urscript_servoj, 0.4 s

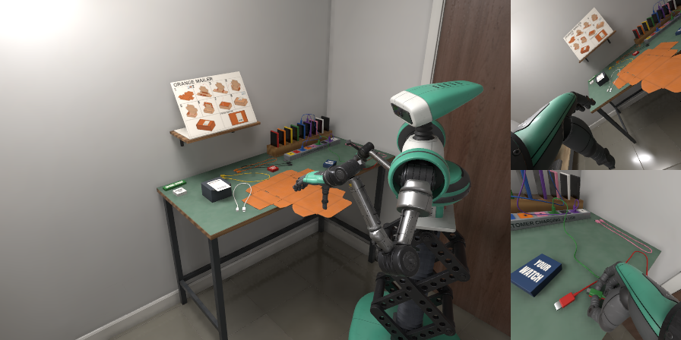R joints -5 12 35 118 -8 -80 71, 376 -547 854, 41 -1 -91, -3 -100 0, 1, tips 18 35 106, 18 59 107, 6 44 67, -10 41 59, -21 41 54. L joints 7 48 45 132 85 -96 -6, 370 341 1129, 24 -13 -96, -84 46 -27, 96, tips 15 12 123, 21 -106 124, 4 -106 125, -13 -107 122, -28 -104 102. Torso joints 273. Base. Camera 82 1456 1763, 38 -83 -42, -92 -40 -4
servoj([-0.0830, 0.2106, 0.6038, 2.0631, -0.1344, -1.3952, 1.2365]) # right
rq_move(252) # right
set_thumb([0.018, 0.035, 0.106]) # right
set_index([0.018, 0.059, 0.107]) # right
set_middle([0.006, 0.044, 0.067]) # right
set_ring([-0.010, 0.041, 0.059]) # right
set_little([-0.021, 0.041, 0.054]) # right
servoj([0.1240, 0.8337, 0.7791, 2.3068, 1.4849, -1.6801, -0.1108]) # left
rq_move(0) # left
set_thumb([0.015, 0.012, 0.123]) # left
set_index([0.021, -0.106, 0.124]) # left
set_middle([0.004, -0.106, 0.125]) # left
set_ring([-0.013, -0.107, 0.122]) # left
set_little([-0.028, -0.104, 0.102]) # left
set_torso([0.273])
set_base([0.000, 0.000, 0.0000])

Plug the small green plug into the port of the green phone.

servoj([-0.0665, 0.2234, 0.6122, 2.0905, -0.1253, -1.4406, 1.2208]) # right
rq_move(254) # right
set_thumb([0.019, 0.039, 0.104]) # right
set_index([0.019, 0.056, 0.106]) # right
set_middle([0.006, 0.045, 0.064]) # right
set_ring([-0.010, 0.043, 0.057]) # right
set_little([-0.021, 0.042, 0.051]) # right
set_base([0.000, 0.000, -0.0001])
